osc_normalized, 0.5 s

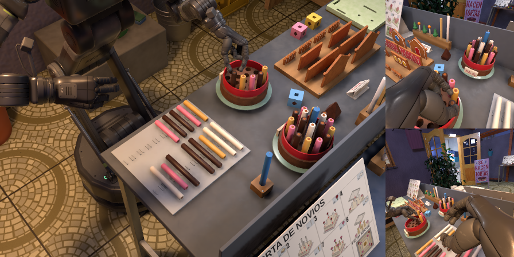R 411 -248 1157, -15 78 -61, 88 39 28, 24, tips 15 27 124, 23 66 126, 7 66 125, -10 40 66, -21 39 60. L 461 186 958, 47 -42 -78, -66 -75 2, 11, tips 15 -28 124, 16 -63 125, 6 -44 66, -10 -42 58, -21 -39 55. Base. Camera 1104 -602 1932, -45 42 -79, 68 73 0

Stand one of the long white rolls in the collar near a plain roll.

[0.000, 0.002, 0.000, 0.000, 0.000, 0.000, 0.50, 0.000, 0.000, 0.000, 0.000, 0.000, 0.000, 0.000, 0.000, 0.000, 0.000, 0.000, 0.000, 0.000, 0.000, 0.000, 0.048, -0.149, -0.013, 0.489, -0.216, -0.504, 0.78, 0.000, 0.000, 0.000, -0.005, -0.008, 0.000, 0.001, 0.003, 0.036, 0.001, 0.005, 0.036, -0.003, 0.006, 0.015, 0.000, 0.000, 0.000]
